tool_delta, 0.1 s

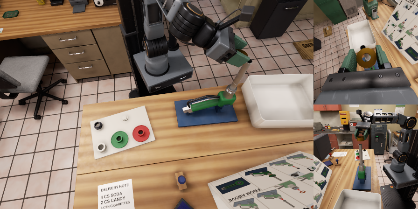R 227 362 365, 87 47 -13, -15 -1 -99, 50. Base. Camera 741, -4 87 49, 100 5 0

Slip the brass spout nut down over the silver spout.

R512493523508501496491 B500500500
